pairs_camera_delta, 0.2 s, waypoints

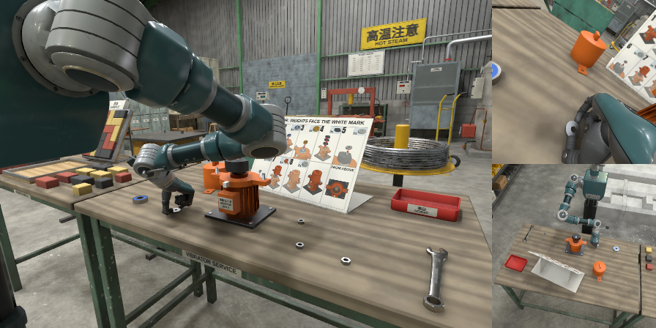R -220 152 867, -8 95 30, 55 -21 81, 14, tips 18 27 107, 17 67 108, 7 44 64, -10 43 57, -21 41 52. Base. Camera 1190, -4 -97 -23

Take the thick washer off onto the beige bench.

position x=+1 y=+6 z=+1 rotation rx=+0.0 ry=-0.5 rz=-0.1 grip=-14 thumb thumb_x=+0 thumb_y=+4 thumb_z=-2 index index_x=+1 index_y=-4 index_z=-2 middle middle_x=+0 middle_y=+0 middle_z=+0 ring ring_x=+0 ring_y=+0 ring_z=-1 little little_x=+0 little_y=+0 little_z=-1 | base forward=+0 left=+0 turn_left=+0.0
